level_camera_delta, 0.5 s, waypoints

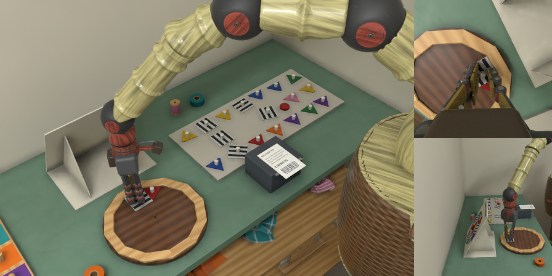R -243 1026 888, 0 100 0, -13 0 99, 20. Camera 1066, -3 68 73, 100 5 0

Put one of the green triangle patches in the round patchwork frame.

R500488500500501500504
